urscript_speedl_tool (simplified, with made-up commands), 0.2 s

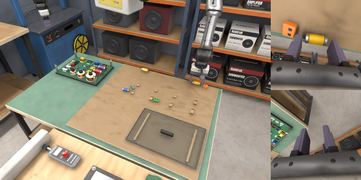R -620 516 1303, 0 100 -1, -52 1 86, 32. L 368 704 897, 1 100 0, -94 0 34, 58. Base. Camera 744, 0 66 75, 100 0 0

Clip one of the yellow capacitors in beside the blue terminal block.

right: speedl(in_tool([0.000, 0.000, 0.000, 0.00, 0.00, 0.00]), a=5)
right: rq_move(169)
left: speedl(in_tool([0.000, -0.001, 0.011, 0.00, 0.00, 0.00]), a=5)
left: rq_move(98)
set_base([0.000, 0.000, 0.00])
